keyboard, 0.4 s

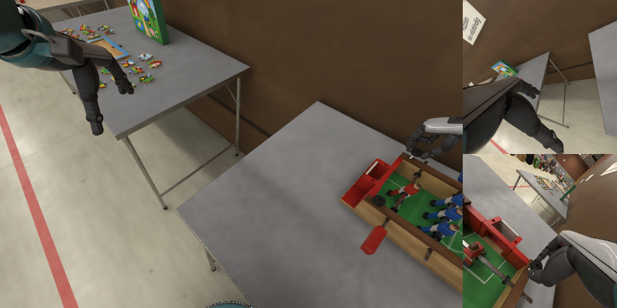R 520 444 372, 0 100 0, -69 0 73, 10, tips 15 29 124, 15 63 125, 7 45 63. L -214 236 305, 0 100 -3, -8 -3 -100, 96, tips 15 12 123, 21 -106 124, 4 -106 125. Base. Camera 555, 0 77 63, 100 0 0

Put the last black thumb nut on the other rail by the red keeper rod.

R> f5 x10
